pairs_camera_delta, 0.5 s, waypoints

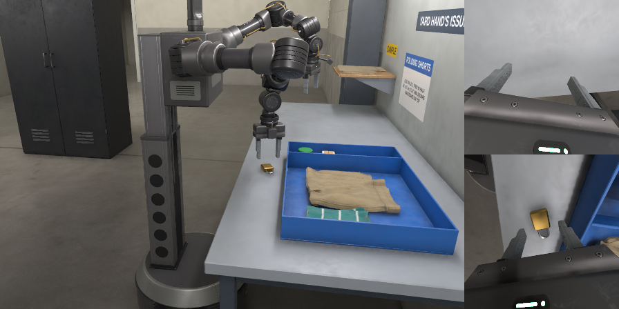R 136 1 1409, 0 94 34, 98 -7 19, 63. L 381 -321 1803, 5 91 41, -56 36 -75, 110. Base. Camera 1359, 0 -94 -34

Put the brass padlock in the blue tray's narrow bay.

R: position x=-2 y=+44 z=+17 | L: position x=+0 y=+0 z=+0 rotation rx=-0.1 ry=+0.0 rz=+0.0
